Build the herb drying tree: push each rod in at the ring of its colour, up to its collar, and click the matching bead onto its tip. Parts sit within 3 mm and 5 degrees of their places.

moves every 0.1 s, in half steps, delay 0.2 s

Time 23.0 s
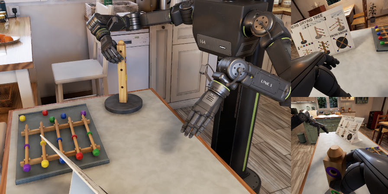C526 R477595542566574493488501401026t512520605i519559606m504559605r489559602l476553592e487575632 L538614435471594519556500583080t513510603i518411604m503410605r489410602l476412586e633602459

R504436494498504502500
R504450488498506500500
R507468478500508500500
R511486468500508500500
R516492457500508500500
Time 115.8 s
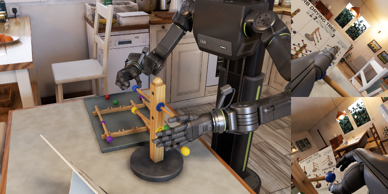C526 R490598475540526412412483455037t512515605i520563605m505564605r492534555l482533550e512619592 L517597414416506554553488584024t546413562i523380581m503373588r486381585l467397572e628591453

R491498520 Lr500501500
Lr500498497
hold
hold
hold
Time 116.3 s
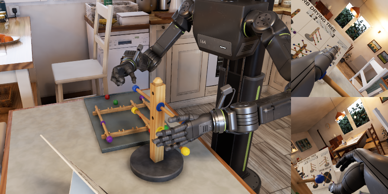C526 R487598481540526412412483455037t512515605i520563605m505564605r492534555l482533550e509617598 L517597414416506554553488584024t546413562i523380581m503373588r486381586l467397572e628591453

Rt501501500i500501500
Rt513505500i501510500m501504501r500500501
Rt535523494i501527497m500520503r499500514l500499503
Rt544541481i502545486m500540498r496522541l497506525
Rt532555467i501543481m499553485r492565540l490535538
Rt506554462m498541482r494582516l481563523
Rt490537473i500512490m499526483r497566490l485562501
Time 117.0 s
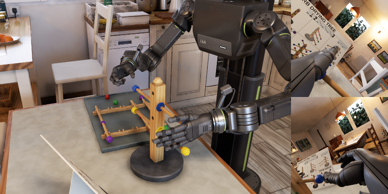C526 R487598481540526412412483455042t552541596i522598599m505592607r490540584l484533564e509617598 L517597414416506554553488584024t546413562i523380581m503373588r486381585l467397572e628591453

Rt486518488i500504495m499510491l493539487
Rt490506498i500504496m500506494l500513491
R502498502500502498500t495502499i501504496m500502497r500506494l501506494
R504500488500508490500 Lm500498497
R509502474501518480500i500501498l501503496e542522450
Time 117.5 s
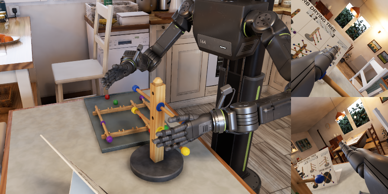C526 R487598481540526412412483455025t548586563i522619583m504628587r486618586l465599576e509618598 L517597414416506554553488584024t546413562i523380581m503372588r486381585l467397572e628591453

R513502462503524472500i500500499e552524436
R516502459503528470500l500501499e553518432
R514500458503528470500i500499500e547510432 Lm500498497
R514500458501530470500t500501500i500499500e543504434
R516502459501528468500e538496435
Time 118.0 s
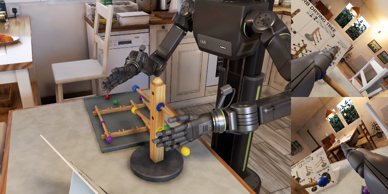C526 R489598473531522407405499468024t546587562i522618584m504629585r485622582l467603571e519622586 L517597414416506554553488584024t546413562i523380581m503373588r486381585l467397572e628591453

R516500457503528468500i500504495e534490435
R516500457503528470500e530482435 Lr500501500
R516500457503528472500t501500500e524478437 Lr500498497
R520500451503524474500e520472439
R522500449501520478500e514468440
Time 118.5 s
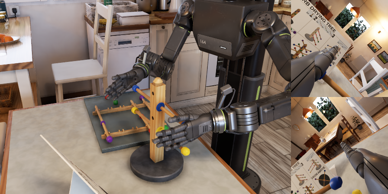C526 R491599463515518403403522489023t546588562i522618585m504629585r485622582l466603571e526620572 L517597414416506554553488584024t546413562i523380581m503373588r486382586l467397572e628591453

R517498463501514486500i500499500e508474456
Rt499500501i501502497
hold
Rt501500500
hold
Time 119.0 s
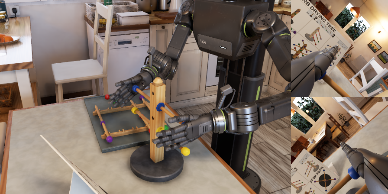C526 R494599454506518402406534501023t547587562i522617586m504629585r485622582l466603571e528616564 L517597414416506554553488584024t546413562i523380581m503373588r486381586l467397572e628591453

hold
Rt499500500
hold
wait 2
R504496496t498501500 L498498506498500498500
R508496488500498500500i500499500e490486488
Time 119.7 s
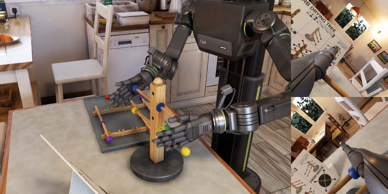C526 R494599454506518402406534501024t548587562i522618585m504629585r485622582l466603571e528616564 L517597414416506554553488584024t546413562i523380581m503373588r486381585l467397572e628591453

R509496484t501500500i500502497e486482487 L496498508
R508498488t501500500e482482491 L494498512500498500500
R506498490e486484491 L491498518
R510498488t499500500e488484490 L489498524
R513496484t501500500e491484486 L487500528
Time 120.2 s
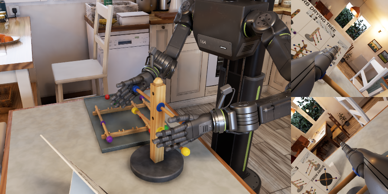C526 R495599452506518402406534500023t548587562i522617585m504629585r485622582l466603571e525613563 L517597414416507553552488584024t546413562i523380581m503373588r486381585l467397572e628591453

R513496484t499500500e493482486 L483500529
R513496484e499484484
Re503488482
R510496492 L485502523r500501500
R506494498e494490492 L489502516r499498497
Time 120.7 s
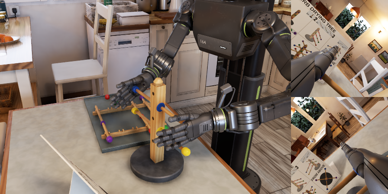C526 R496599451507519402406534500024t546587562i522618585m504629585r485622582l466603571e522612564 L518596414416507553552488584024t546413562i523380581m503373588r486381585l467397572e629590453

R504494500e488486496 L492500510
R502496500e486486495 L496500504
Re492490494 L498498504
R502498500 Lr500497496
R504496500500502500500i500499500
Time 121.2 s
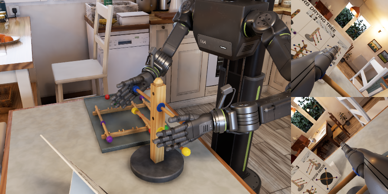C526 R496598452507518402406534500024t546587562i522618585m504629585r485622582l466603571e520611565 L518597413416507554553488584024t546413562i523380581m503373588r485381586l467397572e628591453

Ri500502497
L498500508500500500500
hold
R502498500
R502498502 L498498506
R500498506 L500498502
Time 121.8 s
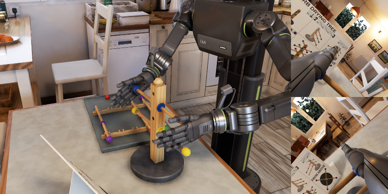C526 R496598452506518402406534500023t546587562i522618585m504629585r485622582l466603571e519610565 L518597413416507554553488584024t546413562i523380581m503373588r485381585l467397572e628591453

R496498510e488494506 L502496498
R496500510e486494507 L502496498r500501500
L502496500498498500500r500498497
R502500500 L500498504
R504498496e492490496 L498498508
R506498494e488486494 L496498512
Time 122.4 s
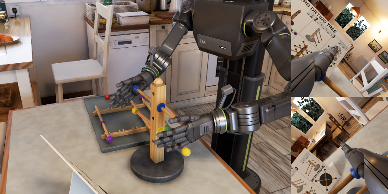C526 R495599453506518402406534501024t546587562i522618585m504629585r485622582l466603571e518610566 L518597413416507553552488585024t546413562i523380581m503372588r486382586l467397572e628591453

R506498494e486484493 L493498514
R508498490e490482490 L491498518
R513496486e495480486 L489498524m500499498
R515496483e497480482 L487500528
R517496479i500499500e499480480 L485500529m500498497
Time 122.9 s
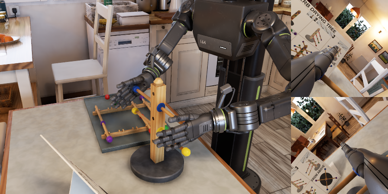C526 R496599451506519402406534501024t546587562i522618585m504629585r485622582l466603571e515607565 L517596413415508553552488585024t546413562i523380581m503372588r486381586l467397572e629591452

Ri500502497 L483500529m500498497
R517494481498500500500
R512496488 L485502521
R508496496 L489502514
R506496500 L494502508
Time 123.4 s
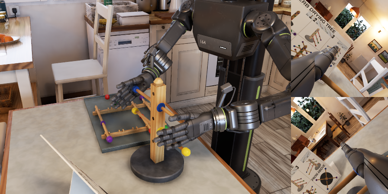C526 R496599451507518402406534499023t546587562i522618585m504629585r485622582l466603571e513606566 L518596414416508553553489584023t546413562i523380581m503374589r486381585l467397572e629590452

R504496502 L496502504502498500500
R502496502
hold
hold
R500498506 L502500502502500502500
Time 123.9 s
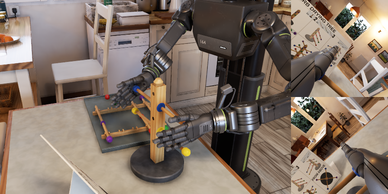C526 R496598452507518402406534500024t546587562i522618585m504629585r485622582l466603571e513606566 L518597413416508553552488584023t546413562i523380581m503374589r486381585l467397572e628591453

R498498510502500500500 L504500498
R496498510
R498498506
R502498500 L500498504
R504498496i500499500 L498498508r500501500
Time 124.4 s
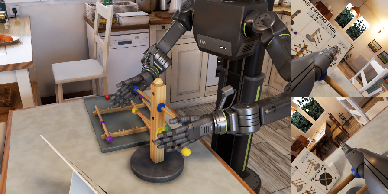C526 R495598453507519402406534500024t546587562i522618585m504629585r485622582l466603571e512606567 L518597413416506554553488584023t546413562i523380581m503374589r486381585l467397572e628592453

R506498494i501502497 L496498512r500498497
R506498494 L493498514
R508498490e501488486 L491498520
R513496484i500503496e501482482 L489498524
R515496481e499478480 L485498529
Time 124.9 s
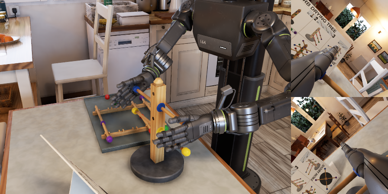C526 R496599451507519402406534501023t546587562i522618585m504629585r485622582l466603571e513606566 L517597413416506553552488584023t546413562i523380581m503374589r486381586l467397572e628592453

R519498477e503478476 L483500531500500500500
Re507482476 L481500531
R519496479 L481502529
R514496489498502500500 L485502521
R510496496e514506489 L489502514
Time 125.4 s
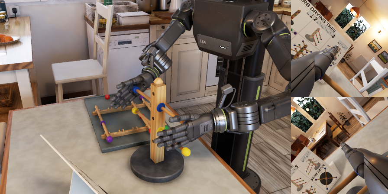C526 R496599451507519402406534500024t546587562i522618585m504629585r485622582l466603571e510603566 L518596414416507554553488584024t546413562i523380581m503373589r486381585l467397572e629591453

R506496500e514508491 L492500508
R504496502 L496498504
R502496502
hold
R502498500
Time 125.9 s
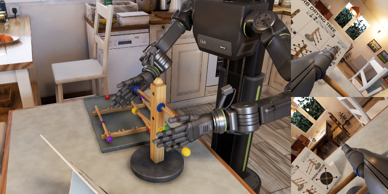C526 R496598452507519402406534500024t546587562i522618585m504629585r485622582l466603571e511604566 L518597413416507554553488584024t546413562i523380581m503373589r486381585l467397572e628591453

hold
Ri500499500
Ri500502497 L498498506
R504498498 L500498504
R506498496 L500498502
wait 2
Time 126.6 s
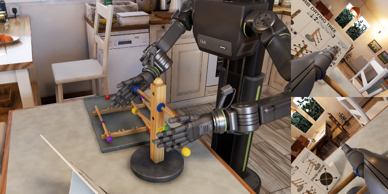C526 R496598451506519402406534500023t546587562i522618585m504629585r485622582l466603571e512604566 L518597413416507553552488584024t546413562i523380581m503373588r486381585l467397572e628591453

Lr500501500
Lr499498497
hold
hold
R502498502 L498498508
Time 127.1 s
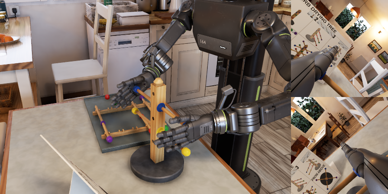C526 R496598451506519402406534500024t546587562i522618585m504629585r485622582l466603571e512604566 L518597413416507553552488584024t546413562i523380581m503373588r485381586l467397572e628591453

R502498504 L496498510r500497496
hold
R502498502
Lm500498497
Ri500499500
Ri501502497
hold
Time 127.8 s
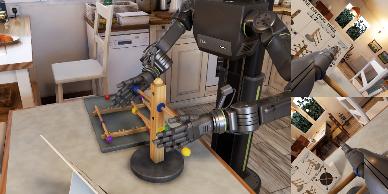C526 R496598452506519402406534500024t546587562i522618585m504629585r485622582l466603571e511604566 L517597413416507553552488584024t546413562i523380581m503373588r485381585l467397572e628591453

R502496502 L500500508
R502494502i500503496
R500494506
R498496510 L500500504
R495498514 L502498500r500501500
R491500520 L506500492r500498497
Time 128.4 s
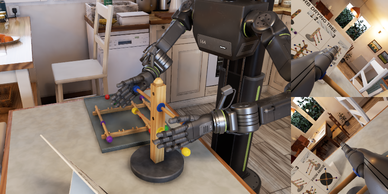C526 R496598452507519402406534500023t546587562i522618585m504629585r485622582l466603571e511605567 L518597413416507553552488584024t546413562i523380581m503373589r485381585l467397572e628592453

R490512542 L517510481
R492528560 L525528469500498500500
R496554556502498494500e492530554 L523562475500496500500
R499574534507496486500e497522538 L514588491500494500500
R498584504513496476500e502506506 L499594514
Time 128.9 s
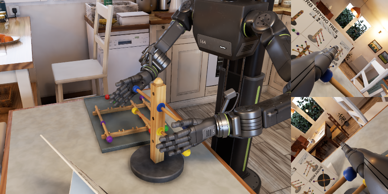C526 R494601459506519402406534501024t546587562i522618585m504629585r485622582l466603571e509609575 L520600409415507553552488584024t546413562i523380581m503373589r486381586l467397572e627594454

R493580478517496471500 L491580526500496500500
R498566460517496471500 L491548524
R504550454515496477500i500499500
R507528466i500502497 L500502506
R507510484504500494500
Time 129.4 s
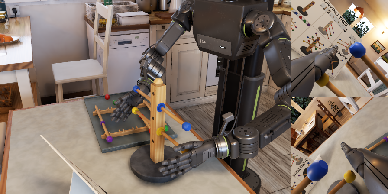C526 R493618457513526405414551502024t546587562i522618585m504629585r485622582l466603571e511608571 L520617411414506550550488586024t546413562i523380581m503373589r486381585l467397572e625603459

R502500498
hold
hold
R504498494 L494498510
R509496486 L487500518
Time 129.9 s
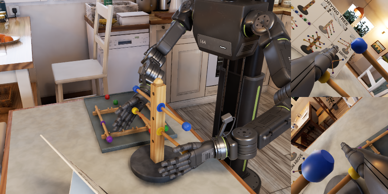C526 R494621453515529405416554503023t546587562i522618585m504629585r485622582l466603571e513607568 L520617411414507550549488586024t546413562i523380581m503373588r486381585l467397572e625603459

R511496484 L485500521
R509496486 L489500518
R508498488e501486484 L491498516
R513498484e499482482 L491498520
R515498483e497480480 L489498522
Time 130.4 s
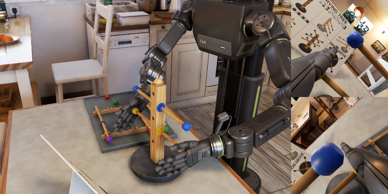C526 R495621451515529405416554503024t546587562i522618585m504629585r485622582l466603571e514606566 L518617414414507550549488586024t546413562i523380581m503373588r485381585l467397572e624603459

R515496481500500500500e501480478 L485498525
R517496483 Lr500501500
R517494485 L483500523r500498497
R512494490 L487500518
R508494496i500499500e512504488 L492500510e492498498
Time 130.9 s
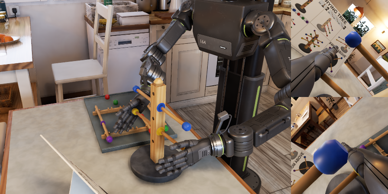C526 R495621450515529406416554503024t546587562i522618585m504629585r485622582l466603571e512604566 L518617414414507551550488586024t546413562i523380581m503373588r486382586l467397572e625603459

R508496500500504500500i501502497 L492500504500502500500
R508498502500508500500 L494498496500504500500
R508498502
Ri500503496
hold
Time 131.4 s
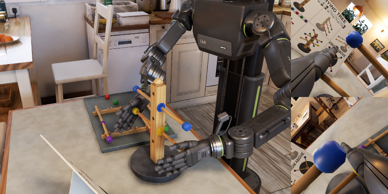C526 R496621451514529405416554505023t546587562i522618585m504629585r485622582l466603571e513606566 L518617413415507553552488585024t546413562i523380581m503373588r486381586l467397572e623602458

hold
L500498504500500500500
hold
R500498504 L498498506
R498498510 L496498510
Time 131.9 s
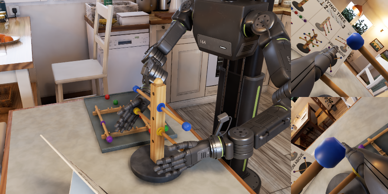C526 R496620451512529405416554506024t546587562i522618585m504629585r485622582l466603571e513606565 L518617413416507553552488584024t546413562i523380581m503373588r486381585l467397572e623602458

R497498514
R495500514
R495498514 L500498502
R493498516 L502498496
R487498530 L513496482m500498497
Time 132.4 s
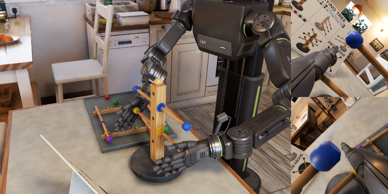C526 R495621452512529405416554506024t546587562i522618585m504629585r485622582l466603571e512606567 L517617413416507553552488584024t546413562i523380581m503372588r486381585l467397572e623602458

R480498547i500499500 L527494467
R475494567i500502497e472512557 L544490450
R475486583e465512573 L558484438
R474480593e463510583 L569480433m500498497r500501500
R476480597e467508587 L575476431r500498497
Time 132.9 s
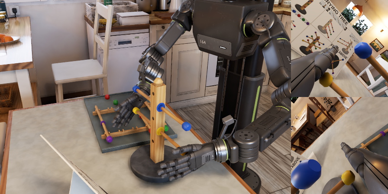C526 R492620461512529405416554506023t546587562i522617586m504629585r485622582l466603571e508609577 L522617406416507553552488584024t546413562i523380581m503373588r486381585l467397572e622600457

R481484577e475504569 L562480446
R490490546 L537486469
R497496518
hold
hold
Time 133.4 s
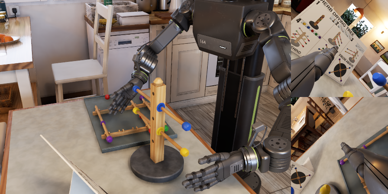C526 R487617477512529405416554506024t546587562i522618585m504629585r485622582l466603571e503610590 L535613395416507553552488584024t546413562i523380581m503373588r486381586l467397572e621596454

Lm500499498r499496496
Lt504502501i499501502m500499499
Lt517518511i498509510m500506505r500499498
Lt518543527i497517516m500514510r501507507l502503503
Lt498566538i496524518m500527515r503520515l504505506
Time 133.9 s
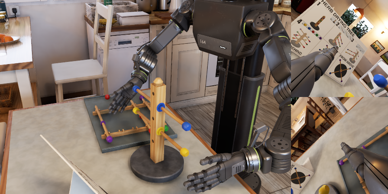C526 R487617477512529405416554506024t546587562i522618585m504629585r485622582l466603571e503610590 L535613394416507553552488584024t548414563i522380582m503374589r485378582l467397572e621596454

Lt460578533i497523514m500527511r503523516l507510510
Ri500499500 Lt450562518m500523506l508511510
Ri501502497 Li499508504r502514506l505508507
Lt482516497r501509503l502503503
Lt493506498l501503503
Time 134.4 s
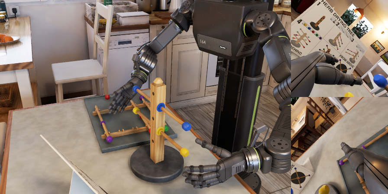C526 R487617477512529405416554506023t546587562i522617586m504629585r485622582l466603571e503610590 L535613394416507553552488584080t524501606i518409603m503407605r488402599l475407582e621596454

Ri500503496 L500492502498500498500t497496500i500507501m500503500r500505501l501505503
L500470496486504491500t498489501i500512501m500508500r500509501l502508505
L500444490475510485500t499486501i500512501m500512500r500513500l501509505
L498424488465512479500t500494500i500505500m500512500r500512500
L498416488461512474500t500496500i500505500m500505500r500504500l501507503
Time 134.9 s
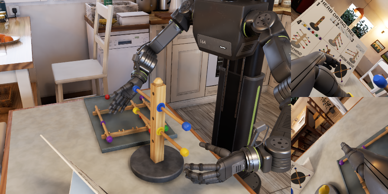C526 R487617477512529405416554506023t546587562i522618585m504629585r485622582l466603571e503610590 L535611394416512554553490584072t513502605i518420605m503415605r489415602l476415587e621593453

L496414492461508474500t500498500m500505500r500504500l501504502
L496412496461506474500t500495500m500501500l500503501
L494410504459502476500t500498500m500502500r500502500
L494408512459496476500t500497500i500503500m500501500r500501500e533444487
L491410528461488480500t500501500i500501500r500501500e552444492
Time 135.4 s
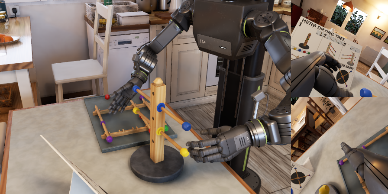C526 R487617477512529405416554506024t546587562i522618585m504629585r485622582l466603571e503610590 L534594391425542552558503581056t513495605i518426605m504425605r489425602l477425592e623580448

L488416544467478485500
L488432560472468493500t500501500i500499500
Ri500499500 L485448571480460501500i500499500
Ri500502497 L485466579490458512500
L483478581495458518500
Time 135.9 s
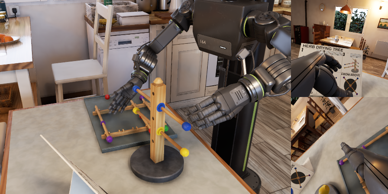C526 R487617477512529405416554506024t546587562i522618585m504629585r485622582l466603571e503610590 L532578397427563527547518587055t513495605i518427605m504426605r489426602l477426592e637569448

L483490579501460520500
L485496575503458522500
L487502574505458524500
L487506572505458526500
L487508570507460528500
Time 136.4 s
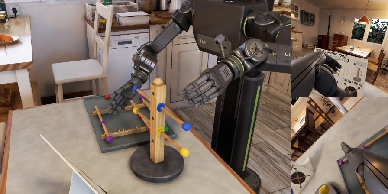C526 R487617477512529405416554506023t546587562i522618585m504629585r485622582l466603571e503610590 L528575413416554500515523596056t513495605i518427605m504426605r489426602l477426592e641571449

L487512570509460528500
L487516568509462528500
L481514571509464526500
L477508567507472524500e404646552
L482506555507478520500e388710612
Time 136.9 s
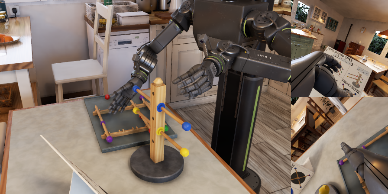C526 R487617477512529405416554506024t546587562i522618585m504629585r485622582l466603571e503610590 L525577427410536476482517597056t513495605i518427605m504426605r489426602l477426592e631583450

L499520532509476516500e386726664
L509528522509470514500e398672666
L507530530509470514500e410614649
L499524538509472516500e423572623
Ri500499500 L493518538507478514500e438546598
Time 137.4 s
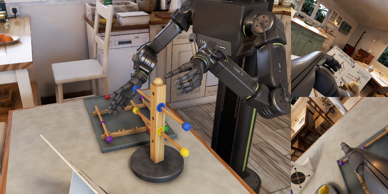C526 R487617477512529405416554506024t546587562i522618585m504629585r485622582l466603571e503610590 L523579437411525461462508592056t513495605i518427605m504426605r489426602l477426592e609621477

Ri501502497 L493512524504486510500
hold
hold
Ri500503496
hold
